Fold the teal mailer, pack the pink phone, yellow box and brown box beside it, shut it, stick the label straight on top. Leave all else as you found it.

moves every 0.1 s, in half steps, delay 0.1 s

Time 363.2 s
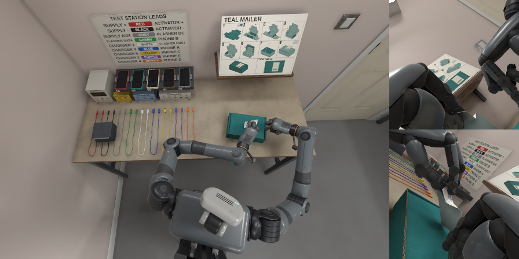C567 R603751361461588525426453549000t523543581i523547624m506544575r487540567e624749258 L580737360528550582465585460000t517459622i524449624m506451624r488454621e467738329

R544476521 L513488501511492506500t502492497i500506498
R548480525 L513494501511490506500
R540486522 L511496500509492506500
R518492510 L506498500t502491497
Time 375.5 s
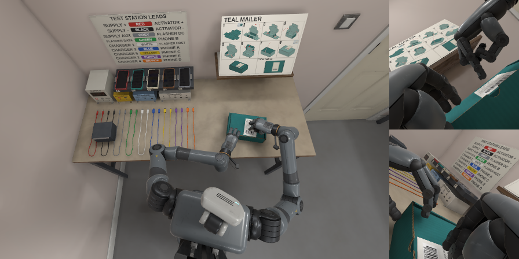C567 R579755360461588526426453549000t523543581i523547624m506544575r487540567e619755256 L558760354531567568472575440036t516480623i526427625m506427624r485427621e446745322

R483514458 L500520500
R488522475 L500516500
R494526489
R497522497 L499506501
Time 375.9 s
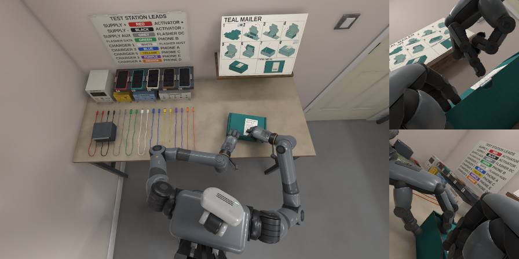C567 R575757350461588526426453549000t523543581i523547624m506544575r487540567e619758246 L558763353531566568472575440037t516480623i526427625m506426624r485427621e446747321

Li500501500m500502500
hold
R501500501 Lm500503500
Li500502500
R504494507
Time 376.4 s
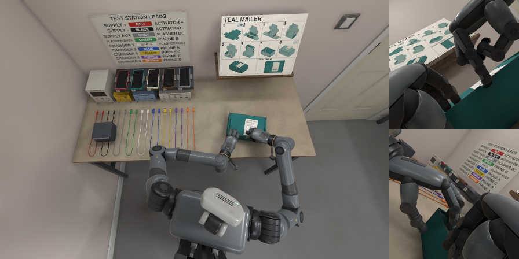C567 R575760350461588526426453549000t523543581i523547624m506544575r487540567e618759245 L557763353531566568472575440038t516480624i526426625m506425625r485427621e446747321

R513482518 Lm500504500
R527480541 Li500502500
R540490565 Lm500504500
R540502570
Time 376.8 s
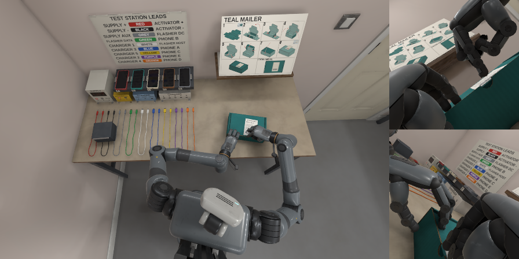C567 R578757354461588526426453549000t523543581i523547624m506544575r487540567e619757250 L557763353531566568472575440037t516480624i526426625m506426625r485427621e446747321

R527512555 Lm500505499
R516518532
R506516514
R503510508 Li500502499
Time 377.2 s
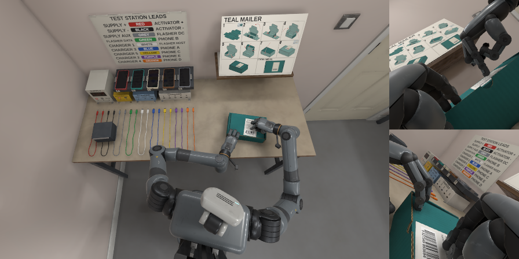C567 R584759366460588525426453548000t523543581i523547624m506544575r487540567e619754260 L558763353531566569472575440037t516480624i526427625m506426625r485427621e446747321

R501504507
R502504513 Lm500505499
R502504516i500499500
R502504513 Li500501500
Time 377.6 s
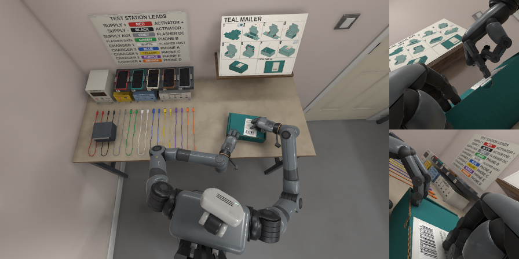C567 R584760367461588526426453548000t523543581i524547624m506544575r487540567e618753262 L558763353531566569472575440036t516480624i526428624m506426625r485427621e446747321

R501504507
Lm500506498
hold
hold
R494508483 L499508501
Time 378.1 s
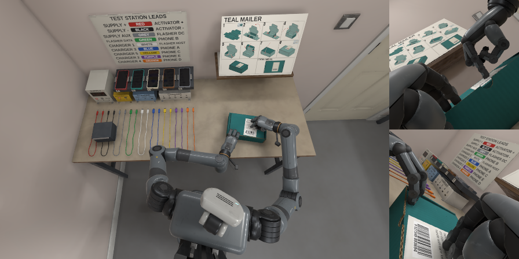C567 R585760369461588526426453548000t523544581i523547624m506544575r487540567e618753263 L558763353531566569472575440036t516480624i526427624m506426625r485427621e446747321

R486510463 L499510501i500501501
R484510448 Lm500506499
R484510445 Lm500507499
R476510465i500497499 Li500501500
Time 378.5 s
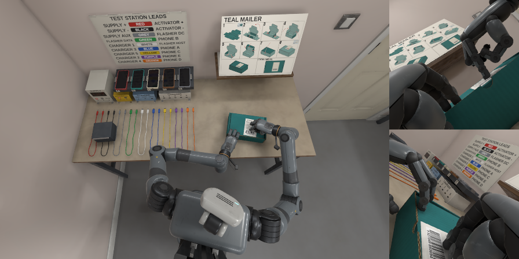C567 R583760362461588526426453548000t523544581i524549624m506544575r487540567e619755257 L557763353531566569472575440037t516480624i526427625m506426625r485427621e446747321

R469510489
R472508506i500497499 Lm500508498
R480508520 Li500501499
R495508540
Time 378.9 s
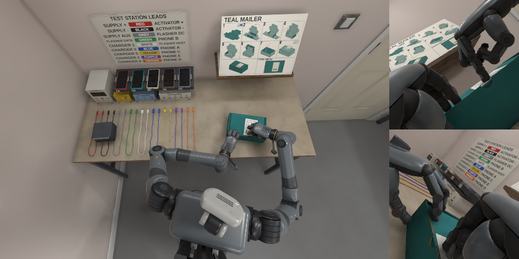C567 R578760358461588526426453549000t523544581i523546623m506544575r487540567e618757253 L557763353531566569472575441037t516480624i526427625m506426625r485427621e446747321

R506506557
R512506562i500499500
R513504564500502500500 Lm500509498
R513504558
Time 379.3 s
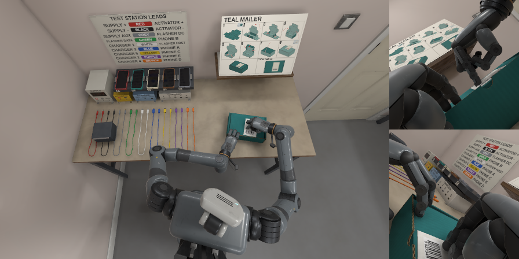C567 R578760368461588526426453548000t523543581i523547624m506544575r487540567e617754263 L557763353531566569472576441037t516480624i526427624m506426625r485427621e446747321

R516504549
R524504529i500499500 Lm500509497
R535504507
R549504492
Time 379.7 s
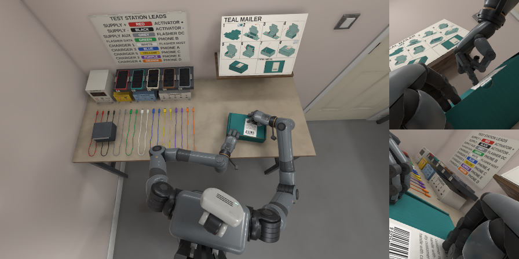C567 R581760378460588525426453549000t523543581i523547624m506544575r487540567e615750271 L558763353531566569472576441037t516480624i526427624m506426625r485427621e446747321

R554504488
R534504483 Lm500509498
R510506473
R494506458i500497499 Lm500509498
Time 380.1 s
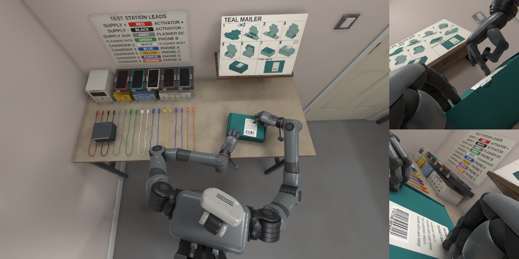C567 R590760375461588526427453549000t523544581i524548624m506544575r487540567e618749269 L558763354531566569472576441036t516480624i526427624m506426624r485427621e446747321

R490508445 Li500500501
R488508444 Lm500510498
R487508448
R485510449
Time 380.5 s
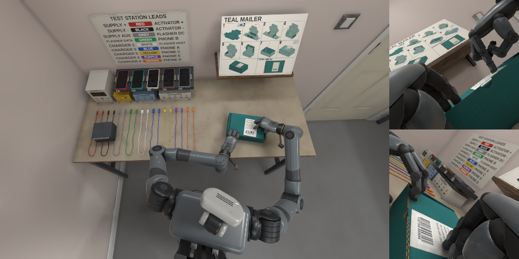C567 R589760365461588527427453549000t523544581i524548624m506544575r487540567e619753259 L558763353531566569472576441037t516480624i526427625m506426625r485427621e446747321

R487510453i500497499
R493508470
R497508489 Li500501499m500510497
Ri500496499
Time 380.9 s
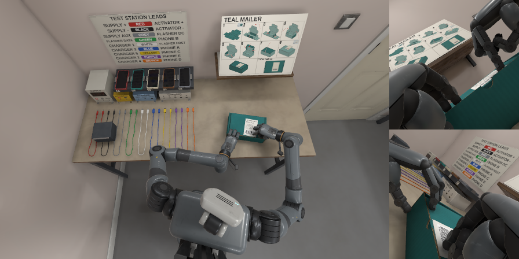C567 R587760356461588527427452549000t523544581i524548624m506544575r487540567e620756251 L558763353531565569472576441037t516480624i526427625m506426625r485427621e446747321

hold
R497504500 L500508500t500503500i500497500m500507498r500497500
R499488499i500496498 L499490499t500508500i501491500m500501498r499491500
R501468499i500496498 L497470494t500511500i501487500m500495499r499488500
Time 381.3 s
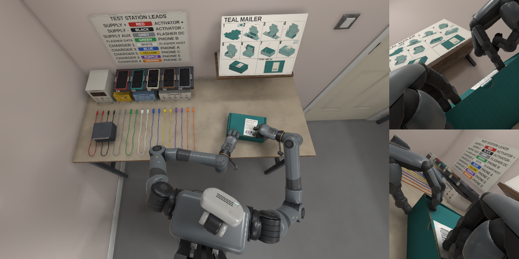C567 R586760356461588526427453549000t523544581i523547624m506544575r487540567e620756251 L558763353531566569472575440038t516481624i526426625m506427625r485425621e446747321

R506452497i500499500 L494452492i501491500m500490500
R514448491 L487450487m500489501e493478513
R537450483i500501501 L473452485m500492501
R558452475i500502501 L460456483
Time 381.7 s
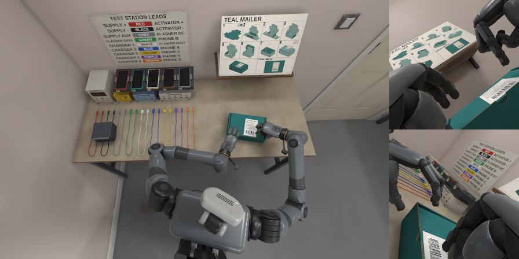C567 R589750355461588526427453549000t523544581i523546623m506544575r487540567e622753252 L555754351531566568472575440058t516491624i527415625m506418624r484415621e445744323

R573454471500498500500 L449462481
R580456467 L445466479
R585460465 L446472484e450492482
R580468470 L465484490e466506481
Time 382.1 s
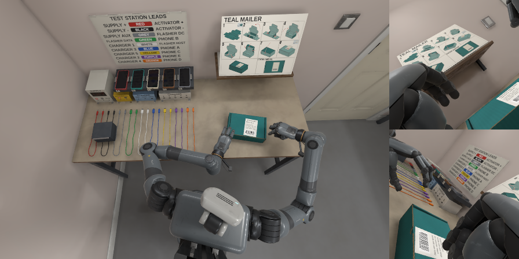C567 R606741348461588526426453549000t523544581i524548624m506544575r487540567e627748250 L544746347531566568472575440060t516491624i527415625m506415624r484415621e436739323

R551480483 L487494496e487508487
R520494494
hold
hold
